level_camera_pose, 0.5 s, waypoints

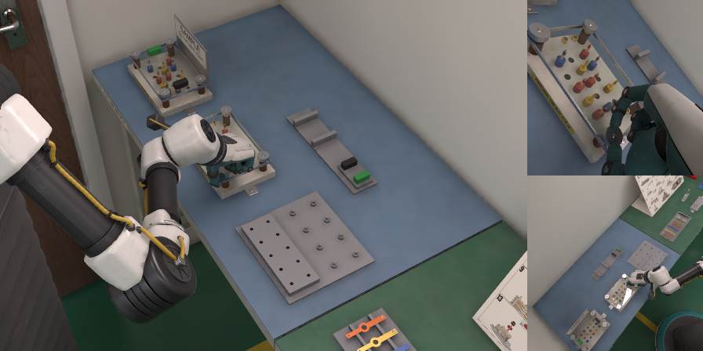R -79 1099 1005, 0 100 0, 58 0 82, 7, tips 15 32 106, 25 63 108, 6 44 69, -10 40 61, -21 40 55. Base. Camera 1145, 0 74 68, 100 1 0
R480775501500600500558500582007t500500500i500500500m500500500r500500500l500500500 B500500500

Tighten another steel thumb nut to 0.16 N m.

R480775502500600500586500551000t505519490i497482489m500500495r500501496l500501497
